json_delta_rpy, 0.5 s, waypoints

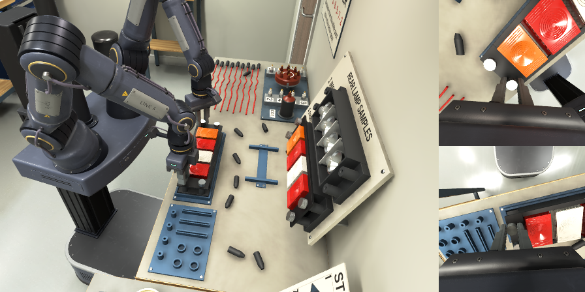R 399 -118 83, 0 0 -100, -2 100 0, 21. L 351 166 73, 0 0 -100, -65 -76 -1, 21. Base. Camera 681 -679 773, -22 71 -67, 95 31 2

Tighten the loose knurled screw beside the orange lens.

{"right": {"position": {"x": -0.5, "y": 0.7, "z": -10.5}, "grip": 0.00}, "left": {"position": {"x": -0.2, "y": 0.0, "z": 0.0}, "grip": 0.00}, "base": {"forward": 0.1, "left": 0.0, "turn_left": 0.0}}
